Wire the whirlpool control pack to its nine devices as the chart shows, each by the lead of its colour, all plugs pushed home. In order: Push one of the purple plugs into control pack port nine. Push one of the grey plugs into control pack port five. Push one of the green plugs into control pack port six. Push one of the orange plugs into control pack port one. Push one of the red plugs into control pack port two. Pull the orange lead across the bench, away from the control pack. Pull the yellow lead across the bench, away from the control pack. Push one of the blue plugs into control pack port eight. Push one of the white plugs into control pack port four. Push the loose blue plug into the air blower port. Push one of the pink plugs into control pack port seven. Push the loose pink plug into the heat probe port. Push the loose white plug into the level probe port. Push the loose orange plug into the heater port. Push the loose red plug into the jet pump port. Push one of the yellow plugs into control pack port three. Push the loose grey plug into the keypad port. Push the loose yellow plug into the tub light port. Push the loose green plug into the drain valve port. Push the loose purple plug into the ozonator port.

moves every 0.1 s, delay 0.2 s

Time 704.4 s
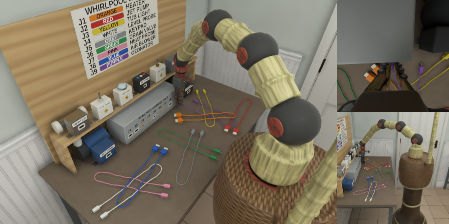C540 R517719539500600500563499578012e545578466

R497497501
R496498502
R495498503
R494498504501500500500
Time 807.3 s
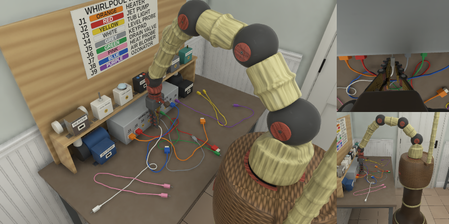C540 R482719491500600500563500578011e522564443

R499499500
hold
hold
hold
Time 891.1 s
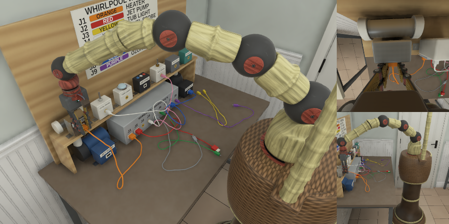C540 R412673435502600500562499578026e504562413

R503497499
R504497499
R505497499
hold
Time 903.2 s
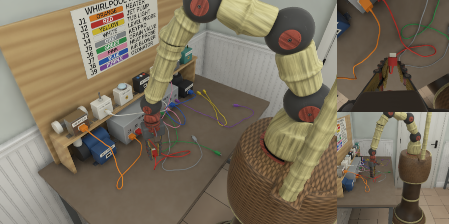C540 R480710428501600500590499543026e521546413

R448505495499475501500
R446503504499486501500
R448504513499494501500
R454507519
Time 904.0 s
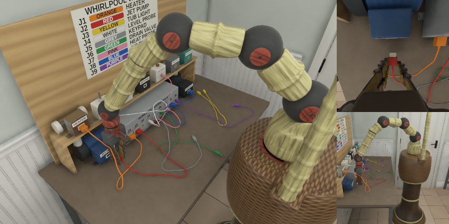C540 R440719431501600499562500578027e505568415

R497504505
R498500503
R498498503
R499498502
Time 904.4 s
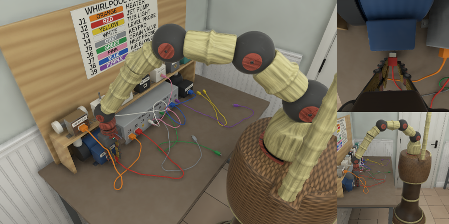C540 R437722434500600499562500578027e504572416

hold
R500498500
R501498500
hold
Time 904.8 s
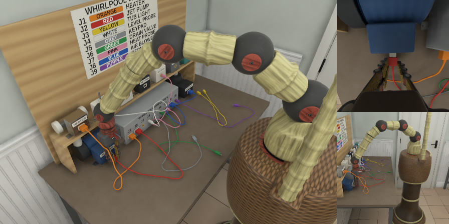C540 R436722434500600499562500578027e504573416

hold
R502498500
R503498500
hold
R503497500
hold
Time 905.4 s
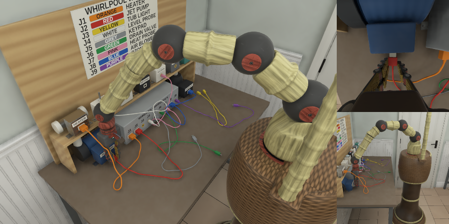C540 R436722434500600499562500578027e504572416

hold
hold
R500498501501498500500
R499497502502496500500
R498497503501496500500
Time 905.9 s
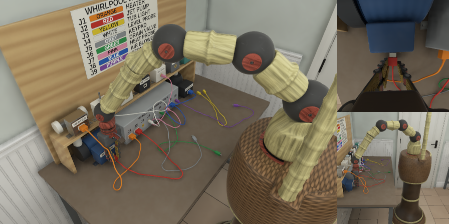C540 R437722434500600500562500578027e504572416

R498498503
R498498503
R498498503
R498498503
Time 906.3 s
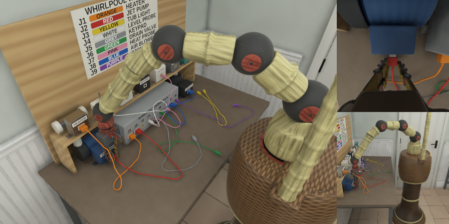C540 R435722435501600501559499581027e503573416

R498498503
R496497504
R495497505
R494496506
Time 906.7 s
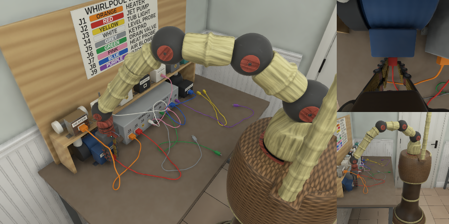C540 R434722436501600500559499581026e503574417

R493496507
R492495508
R491495508
hold
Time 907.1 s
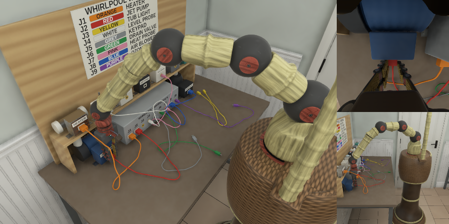C540 R433722437502600500558499581026e502576418

hold
R498496503
R501497500
R502498499
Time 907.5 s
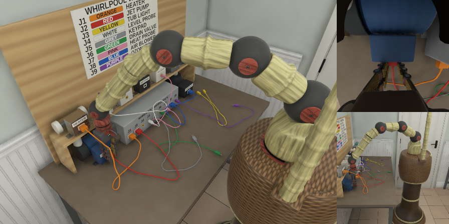C540 R432722438502600499559499581026e502577418

R503498499
R504498499
hold
hold
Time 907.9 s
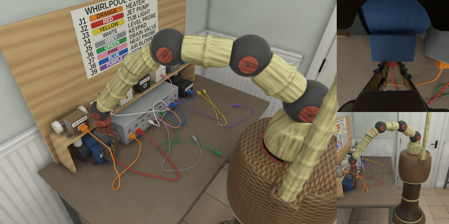C540 R432722438500600501559499581026e503575417

R503498499500500499510
hold
hold
hold
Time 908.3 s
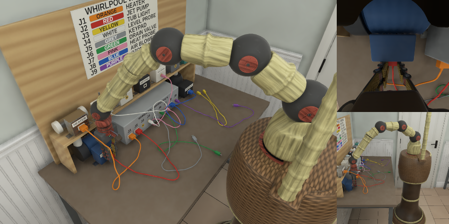C540 R432722438501600501559499581026e503575417

hold
hold
R501494501
R500487502500500501500
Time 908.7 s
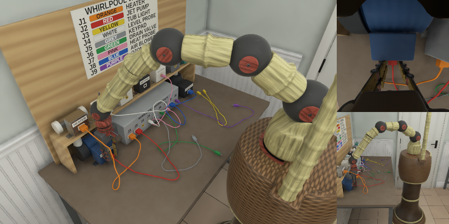C540 R433722437501600501559499581037e503575417

R500475501
R501461500
R505451498
R510447496
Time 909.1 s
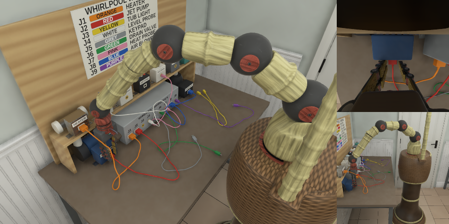C540 R432713438500600501559499581037e505568417

R521455492
R531468488
R542484490500501499500
R548494498
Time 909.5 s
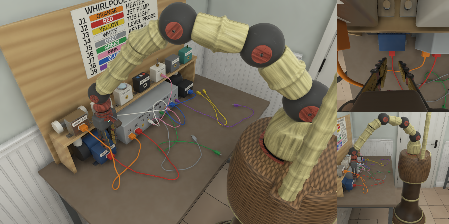C540 R437697435499600501559500581037e513552414

R552501514500501499500
R553504531499502499500
R551505544
R547505551500502499500
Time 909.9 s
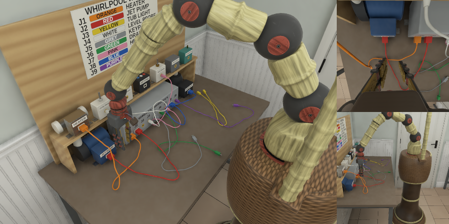C540 R459696439500600501560499580037e522543417

R544505553500503500500
R544506553500503500500
R542505554501503500500
R543504554501503499500
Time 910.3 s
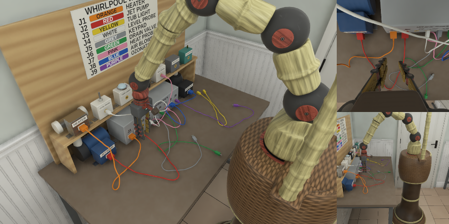C540 R476698457500600500563500578037e530542430

R543505554501503499500
R543506554501503499500
R543506554501503500500
R543505554501503500500
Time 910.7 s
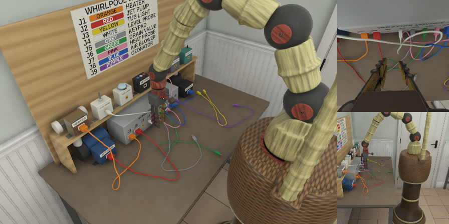C540 R493701479500600500566500575037e539543444

R543505554501503499500
R542505555501503499500
R542505555501504499500
R542505554501504500500
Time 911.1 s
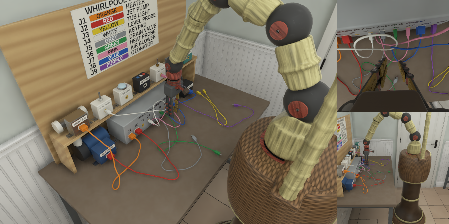C540 R511704501500600500569500572037e549546457

R543505554501503500500
R542505554501503500500
R542505554501503499500
R542505553
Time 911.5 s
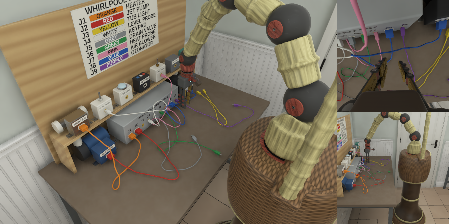C540 R528706523499600500572501569037e560552470

R541505554501502499500
R540505554501503500500
R536504554
R529503552
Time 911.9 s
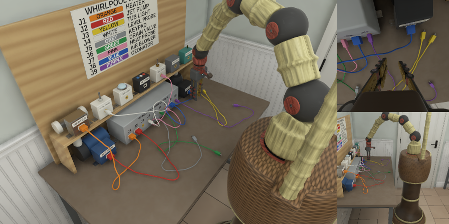C540 R546709545500600499575501566037e571562481

R517502549501501499500
R502501544
R491504535
R487511525
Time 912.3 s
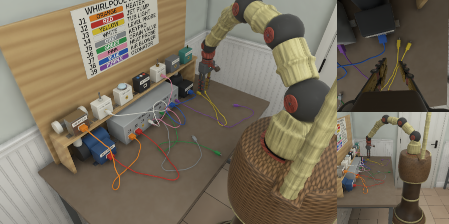C540 R556712567500600499576501565037e576575490

R490515515
R495514506
R499508501
R500503498
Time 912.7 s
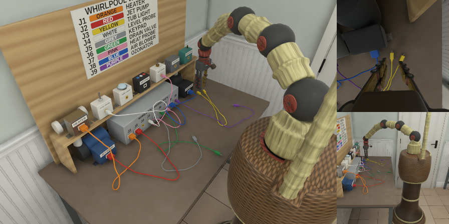C540 R552717577500600499576500565037e574586494

hold
hold
hold
hold
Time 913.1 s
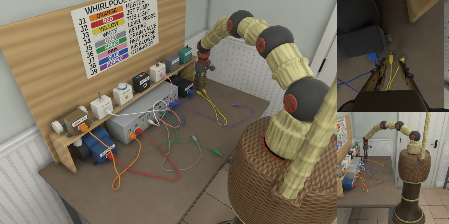C540 R552719577500600500576500565037e574587494

R498498498
R498498497
hold
hold
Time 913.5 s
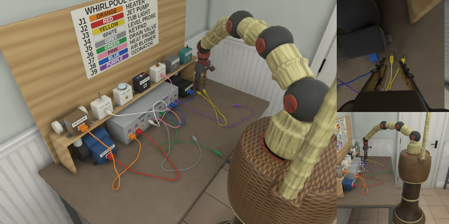C540 R551719577500600500576500565037e574587494

hold
R500501497499502502487
R500505496498504504500
R500507495497505504500
R500507496497504504500
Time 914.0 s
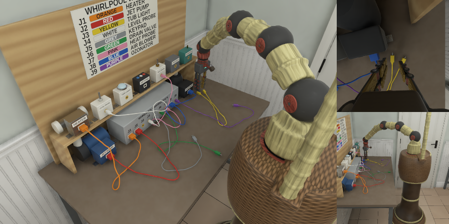C540 R551720576499600499577502563037e575588494

R500509497
R501510498
R500509499
R500507498
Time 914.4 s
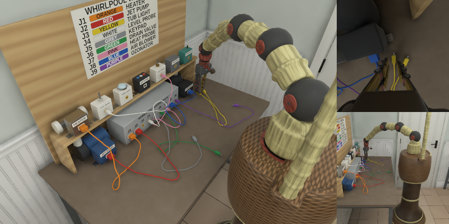C540 R551725576494600496580507560024e576593495

R500504498
R501502498
R501501498
hold
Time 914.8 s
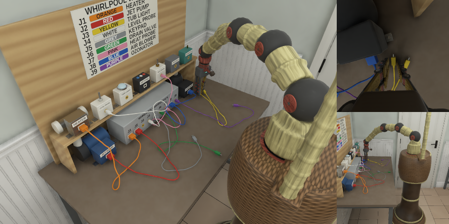C540 R551728576494600496580507560024e576595495

hold
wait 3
R501497498
hold
hold
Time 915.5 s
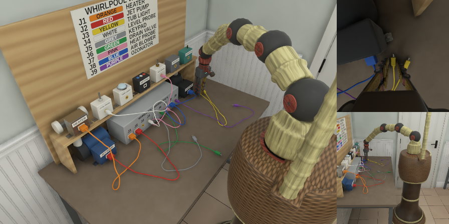C540 R551728576494600496580507560024e576595495

hold
R500498498500500500476
hold
hold
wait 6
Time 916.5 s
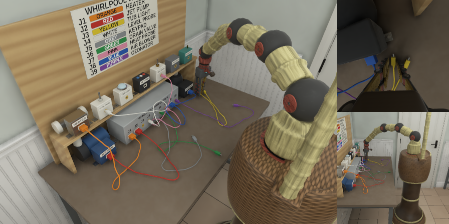C540 R551728576494600496580507560023e576595496

hold
hold
hold
hold
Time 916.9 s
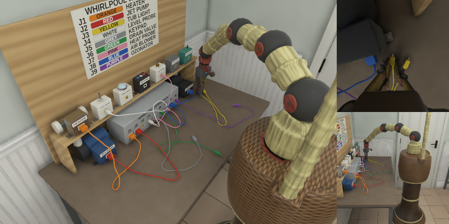C540 R551728576494600496580507560013e576595496

hold
R501496498
R501490498
R502482498
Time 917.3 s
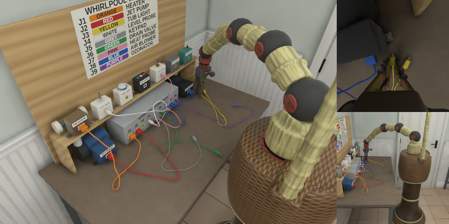C540 R551728576494600496580507560013e576595495

R507475492501501500500
R514475484
R525482471500500500500
R532490460
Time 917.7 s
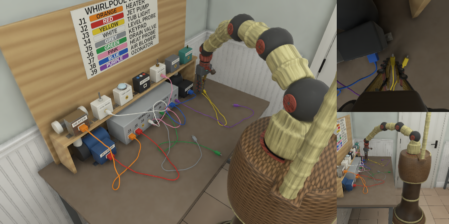C540 R554720573494600497580506559013e578584494

R527495451
R514495446499500500500
R493496441
R475496439
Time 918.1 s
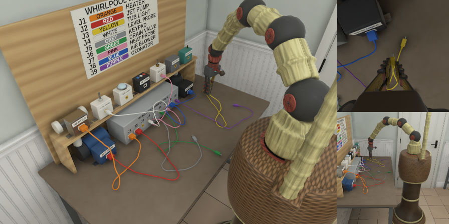C540 R564718557493600497580507559013e582569487

R463495439
R459495441
R459495442
R460495442
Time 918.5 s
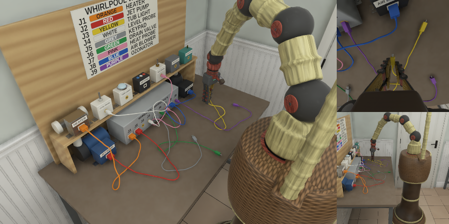C540 R553716533494600497580506559013e573558478

R460494442
R459495442
R458495442
R458495442
